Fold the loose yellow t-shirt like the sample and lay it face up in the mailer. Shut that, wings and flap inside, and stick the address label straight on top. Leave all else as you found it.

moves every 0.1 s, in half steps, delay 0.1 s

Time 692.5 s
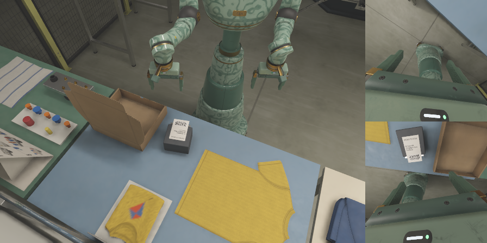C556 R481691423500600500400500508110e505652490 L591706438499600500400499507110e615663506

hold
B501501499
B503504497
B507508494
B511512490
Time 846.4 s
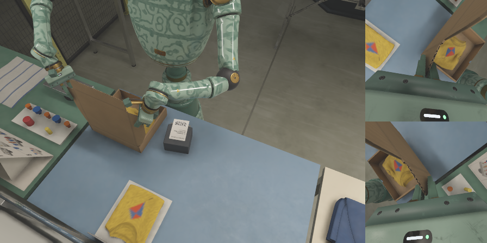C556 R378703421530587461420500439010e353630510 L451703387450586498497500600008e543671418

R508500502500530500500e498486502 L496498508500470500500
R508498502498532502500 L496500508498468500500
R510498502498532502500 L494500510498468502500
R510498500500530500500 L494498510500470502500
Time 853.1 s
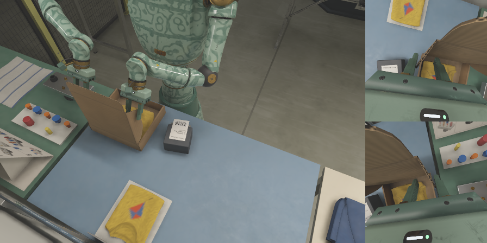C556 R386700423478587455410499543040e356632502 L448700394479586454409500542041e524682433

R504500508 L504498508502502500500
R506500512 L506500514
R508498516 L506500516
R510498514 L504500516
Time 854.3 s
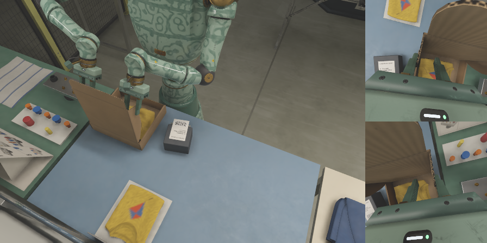C556 R393700424478586455410500544040e357633499 L445700400479587455410500543041e521684437

R516500490 L484498506
R516500488 L482498504
R514500488500498498500 L480500502
R512500486 L480500502
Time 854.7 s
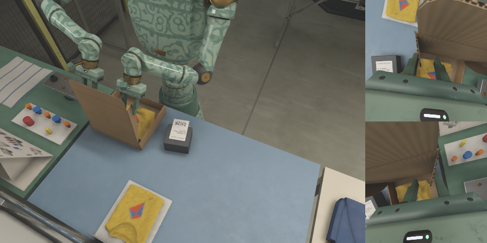C556 R396700422478586455410500544041e358634496 L442700400479587455409501543042e518683437

R510500486 L482500502
R510498488 L484498500
R508498490 L486498500
R506498490 L490500500
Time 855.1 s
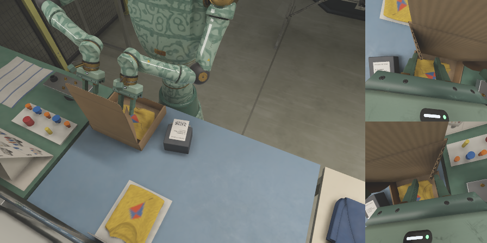C556 R397700419478587455410500544040e360634493 L438700400479587455410500543041e515682436

L492500500
R504500496
hold
R502500500
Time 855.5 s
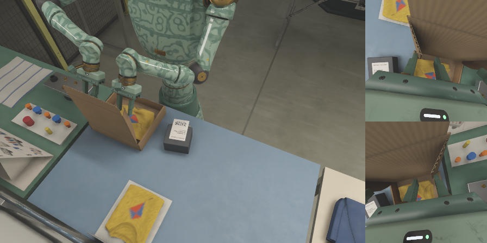C556 R397700418478587455410500544040e360634493 L438700400479587455410500543041e515682436

hold
R502500500500498500504 L500498502500502500503
R500500502 L502498502
R500498506500496500500 L504498502500504502500
R498498510498494498500 L508498504500506502500
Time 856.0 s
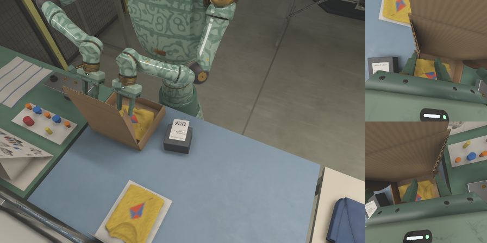C556 R397700419479587455409500542044e360634493 L438700400478587455410500544045e516682436

R496498514496494498500 L512498506500508502500
R494498518496492498500 L516498506500508504500e530502490
R494498518498490498500 L520498506500510504500
R490496518498490500500 L522498504500510504500
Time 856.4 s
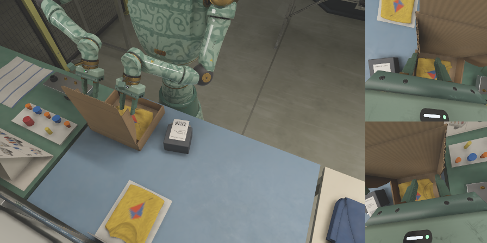C556 R396700422483586451407502537044e357634499 L441700401473586456413498550044e521682435

R488496520496490500500 L524498502498510504500
R488496520494486498500 L524496502498514504500
R488496520494482496500 L522494504498518506500
R488494520492478496500 L524494502498522508500
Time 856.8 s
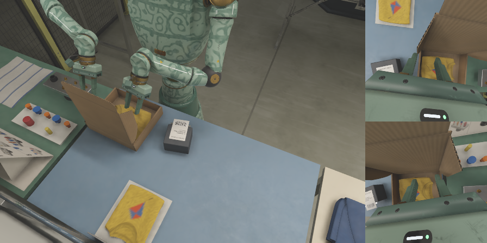C556 R394699426488584448404504529044e355633505 L446699401467585458418496557044e528683434

R488494522490474496500 L526494502498526510500
R486494522490474496500 L526494502498526510500
R486494522490474496500 L526494502496526510500
R484494520492472496500 L526494500496528510500
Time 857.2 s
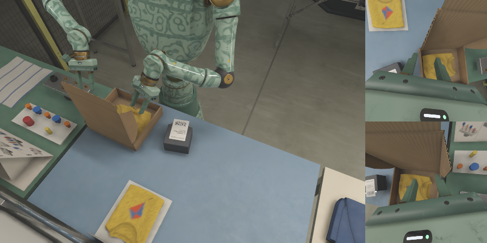C556 R390698431502580440401508507044e352631521 L452698402452580464432492573044e544681430

R482494518492472496500 L524494496498528510500
R482496514490472496500 L522496492498528510500
R480498512490470494500 L522498490496530510500
R476498508488468494500e498474522 L522500486496532512500
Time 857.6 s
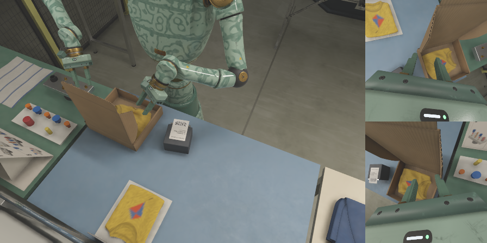C556 R387697434515576437401510488044e351628528 L456697401441576473447490584044e554679429

R474500506488468496500e498476514 L522500484498532512500
R472498502488470496500e500492510 L520500482498530512500
R472498500490470496500e502510508 L518500480496530510500
R476500500488470496500e502516504 L516500480496530510500
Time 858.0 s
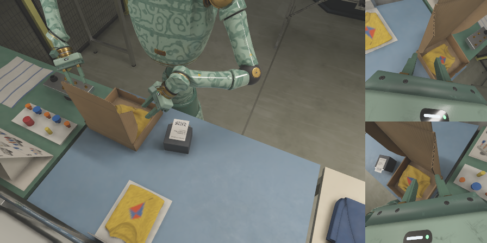C556 R380697435534570437408511463044e351626533 L461697397429570487472489595044e567672427

R480500498488468496500e502520498 L512500480496530512500
R484498494488468496500 L508500482496532512500
R490498490486468494500 L504500484496532512500
R494498488488470494500 L498500488496530512500
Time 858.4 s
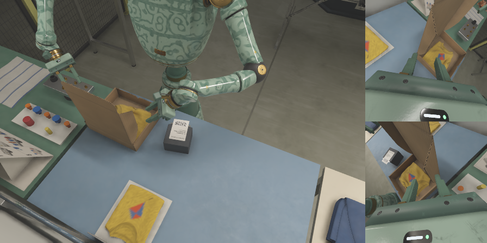C556 R376697434548564440417510445044e351629532 L463697393423564500492490599044e570669425

R498498488490474496500 L494500490496526510500
R498500488490476496500e506530476 L492502490498524508500
R496502488490476496500e508536474 L492504490498524508500
R496502486490476498500e510538470 L492502488496524508500
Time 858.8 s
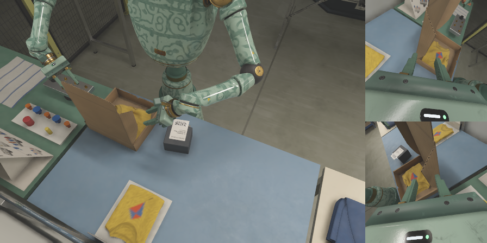C556 R376698431561558447431508428044e352635526 L461698391420558515512492599044e566669423

R496502484492478498500e510532464 L492502486496522508500
R496502484492478496500e514534460 L492502486498524508500
R494502482492476496500e518534454 L492502486498524508500
R494504484492478498500e518530452 L492502486498522508500
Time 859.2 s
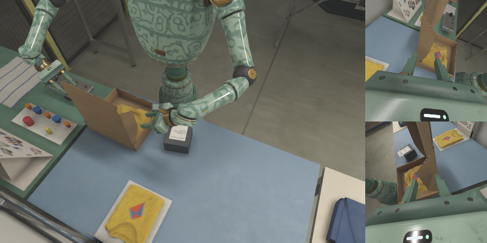C556 R374698428571553454444504417044e354642519 L460698387420554528530496595044e559669420

R494502486492482498500e518526456 L492502488498518508500
R496502490494486498500e516522464 L494502490498514506500
R498502492496490500500e512516470 L496500494498510504500
R500500494498494500500 L498500496498506502500
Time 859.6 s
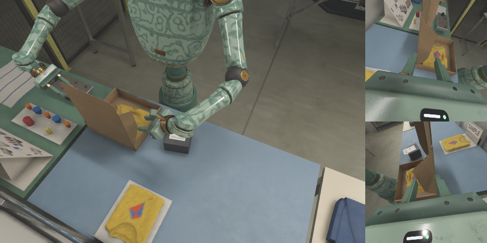C556 R373699425578550462456501410044e358648510 L458699385422550537542499591044e551668418

hold
hold
L502500502
hold
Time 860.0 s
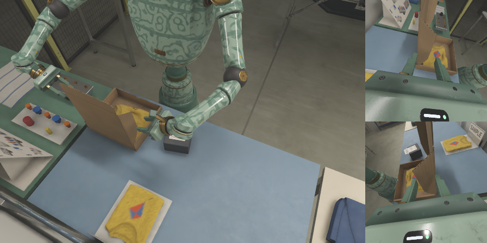C556 R373699425578550463457500410044e359649507 L458699384422549538544500590044e550668417

R500500500 L498502500
R500502498 L492502500
R498502496e506510494 L484504500
R498502496e508514494 L478506500500500498500
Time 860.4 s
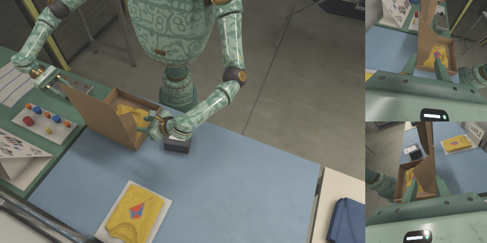C556 R373699424578550463457500410044e359649507 L457699384422550538544500590044e549668417

R500506496e508512492 L472506502
R498506494e506508492 L470506502
R500504494e506508492 L472506502
R500504494e508510492 L474506504
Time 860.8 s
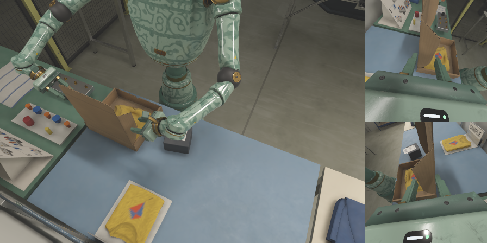C556 R372700423578550463457500410044e361652505 L450701385422550538544499590044e542669416

R500506496e508510494 L474506506
R502506496500500502500e506508496 L478506506500498500500
R508506494e506508496 L480504508
R514506492e508510498 L482504508
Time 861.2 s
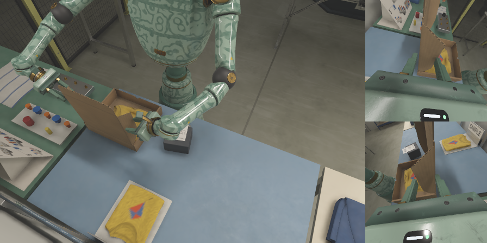C556 R373702422578550463457500410044e363654504 L445702386422550538543499590044e539669416

R520506490e508514498 L482504508
R526504486e510518498 L482502508
R530502484e512520498 L484500508
R532500484e514520496 L486500508
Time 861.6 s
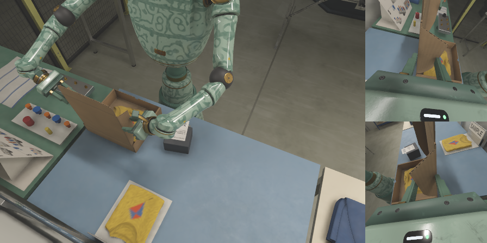C556 R377703420578550463457500410044e364656503 L441703387422550538543499590044e536669417

R532500486e512516496 L488498508
R532500486 L488500508
R528500488 L488500508
R526500488 L490500508
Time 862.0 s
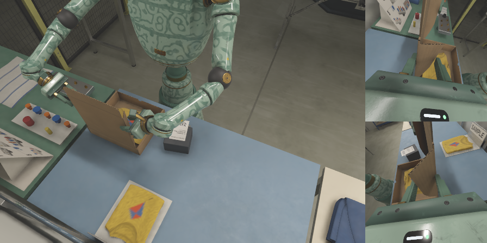C556 R382703417578551462456500410045e367660503 L439703388422550538543499590045e535670417

R522498490 L492498506
R518498492
R512498496 L496498504
L498500504
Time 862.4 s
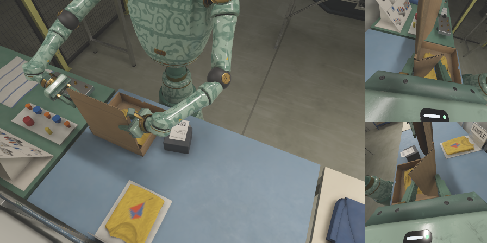C556 R386703415578551462457500410045e368660502 L438703389422550537543499590045e534670417

hold
hold
R498498502500500498500 L500500502500500502500
R490496506 L500500502502500506500
R482496510498498496500 L500500502504500510500
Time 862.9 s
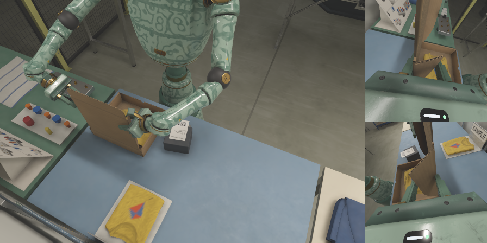C556 R386703415578550462456500410044e368660502 L438703389422550537543500590045e534670418

R478496512496500494500 L500500502506500512500
R482496510 L500500500506502512500
R484496508498500496500 L500498500506502514500
R488498504498498494500e508506490 L500498502506500514500
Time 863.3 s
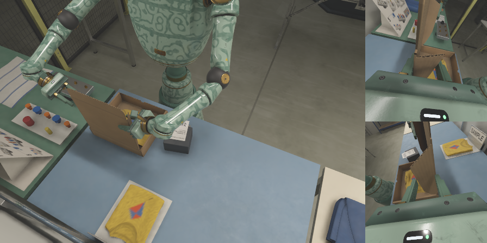C556 R382702417579547462457500410044e367660502 L437703390418541539543500590046e533672419

R492498502498498494500e510508488 L500498502506500514500
R494498498498500494500e512506486 L500500500506500514500
R494498494498500494500e512504480 L500500500506500512497
R494502492498500496500e512502480 L502500500504500510500
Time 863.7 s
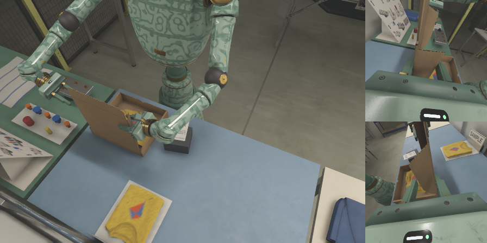C556 R379702417582543461457500410044e369661500 L437702390414531541543500590046e532673421

R496500492498500498500e510502484 L502502500504500508500
L502502500
hold
hold
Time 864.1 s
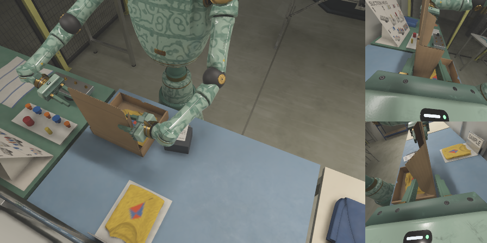C556 R378702416583541461457500410044e371662496 L437702390413524542544500590046e530674422

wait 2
L502502500500500500490
L502502500500500500490
L502502500500500500490
hold
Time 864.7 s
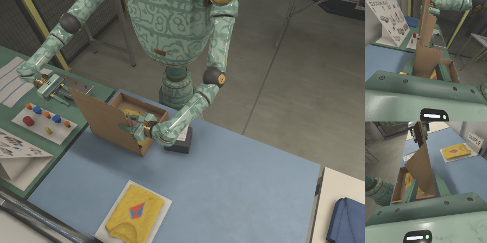C556 R378702416583541461457500410044e371662497 L437702390412524542543500590045e530674422

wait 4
R504500498500500498500
R506500498
R508500496498500498500
R510500494e512510500
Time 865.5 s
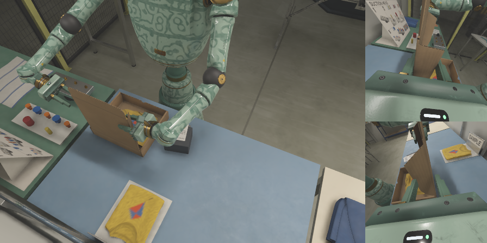C556 R379702416583540461457500410044e371662496 L437702390412524542543500590045e530674422

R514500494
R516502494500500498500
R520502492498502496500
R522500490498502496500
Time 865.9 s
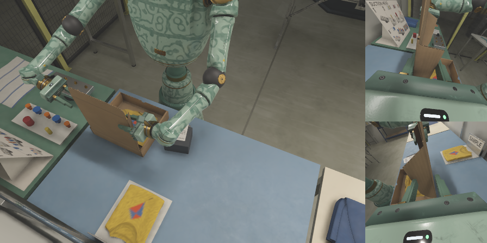C556 R383702414584538460457500410044e373664496 L437702390412524542543500590045e530674422

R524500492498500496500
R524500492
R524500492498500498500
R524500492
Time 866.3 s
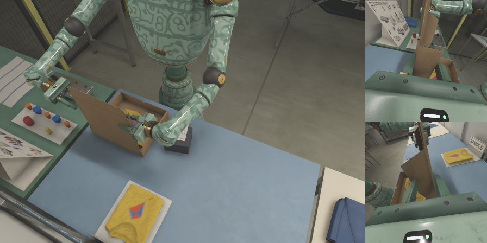C556 R387702412584536460457500410044e375666496 L437702390413524542543500590043e530674422

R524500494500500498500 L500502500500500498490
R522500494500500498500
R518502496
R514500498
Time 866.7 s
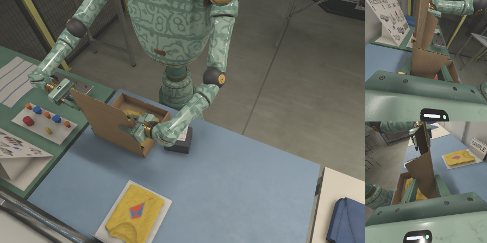C556 R391703411585534460457500410044e376668497 L438703390413525542543500590049e530674422

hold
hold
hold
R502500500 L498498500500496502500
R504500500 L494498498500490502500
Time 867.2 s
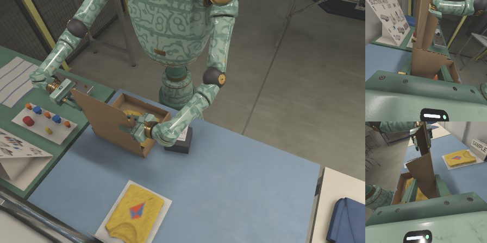C556 R392703411585534460457500410044e376668497 L437703389412525541542500591049e531674422

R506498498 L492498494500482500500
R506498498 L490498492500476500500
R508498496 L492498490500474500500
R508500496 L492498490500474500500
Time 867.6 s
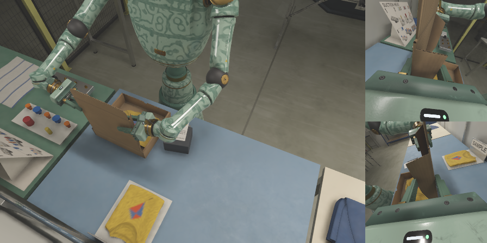C556 R393703411585534460457500410044e376668497 L436702388408525529530500595048e534677425

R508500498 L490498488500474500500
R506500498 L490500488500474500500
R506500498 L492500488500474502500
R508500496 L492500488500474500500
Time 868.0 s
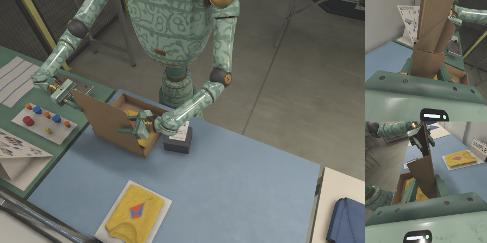C556 R394703410585534460457500410044e377669497 L434702385404524510510500600047e539682430

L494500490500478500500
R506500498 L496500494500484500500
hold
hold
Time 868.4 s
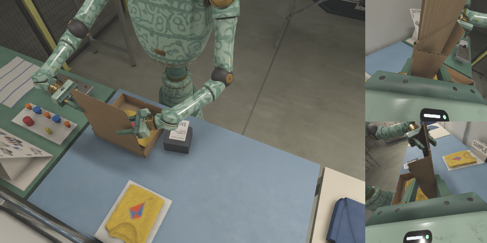C556 R395703409585534460457500410045e377669497 L433702383403524499498500600047e540683433

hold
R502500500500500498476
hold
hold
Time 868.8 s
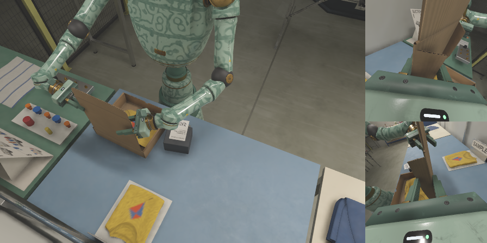C556 R395703409585534460457500410022e377669496 L433703383403524498498500600046e540683433

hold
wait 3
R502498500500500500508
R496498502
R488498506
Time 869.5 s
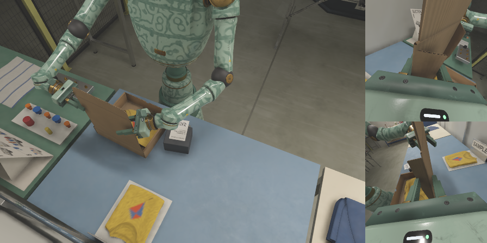C556 R395703410585534460457501410030e377669496 L433702383403524499498499600046e540683433

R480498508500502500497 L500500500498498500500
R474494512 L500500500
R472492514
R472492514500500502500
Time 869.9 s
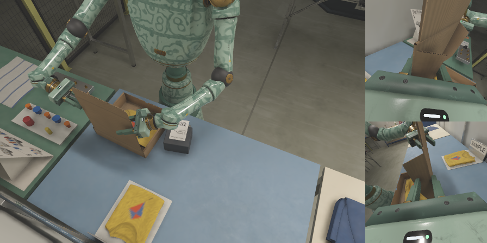C556 R390702412585534459456501410028e375668497 L433703383403524498498500600046e540684433

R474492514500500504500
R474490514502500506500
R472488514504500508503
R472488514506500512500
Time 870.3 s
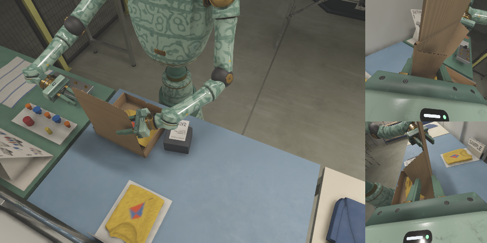C556 R384700415583538459456500410031e372665499 L433703383403524498498500600046e540684433

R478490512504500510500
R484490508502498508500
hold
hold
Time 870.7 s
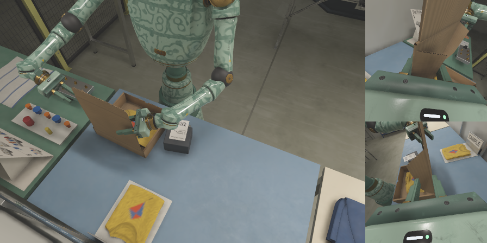C556 R380698416581544461457499410031e370663501 L433703383403524498498500600046e540684433

hold
hold
L500498500500500498534
hold
hold
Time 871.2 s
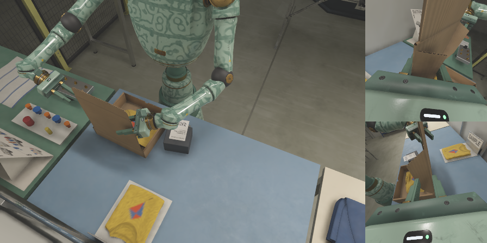C556 R380698416581544461457499410031e370663501 L433703383403524498498500600057e540684433

hold
R500498502
R498494502502500502500 L506498502
R496492502504500504500 L512498502
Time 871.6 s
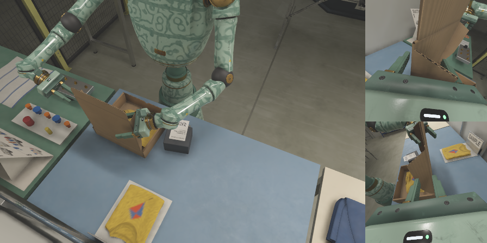C556 R380698416581544461457499410031e370663501 L433702383403525498498500600080e540683433

R494486502504500508500 L518496502
R494482504504500510500 L524494504
R492478504506500512500 L530492504
R492476502506500512500 L534492502e534496500
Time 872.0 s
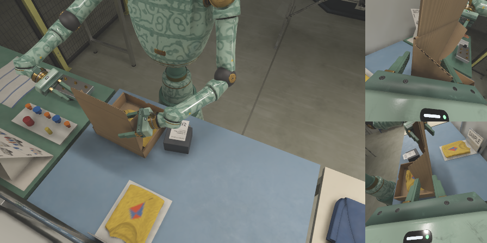C556 R379695417579549462457500410031e368662502 L437702383403525498498500600080e544684433

R492474502506500514500 L536492500e536494500
R492476502508500514500 L534490502e532496502
R494478502508500514500 L532488502e530496504
R494478502506500514500 L534490500e528496502
